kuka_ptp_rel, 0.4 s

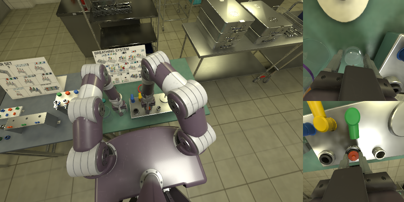R joints -23 39 40 94 1 7 22, 371 -60 88, 0 0 -100, -1 -100 0, 32. L joints -7 66 14 97 -3 2 10, 419 148 20, 1 0 -100, -1 -100 0, 67. Torso joints 852. Base. Camera 7 -12 889, 46 -9 -88, -20 -98 0

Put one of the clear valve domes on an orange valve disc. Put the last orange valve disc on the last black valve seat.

R: PTP_REL {A1 0.82, A2 -3.26, A3 -0.28, A4 2.43, A5 -0.08, A6 1.12, A7 -0.50}
L: PTP_REL {A1 -0.01, A2 -0.04, A3 0.07, A4 0.00, A5 -0.20, A6 -0.03, A7 0.21}
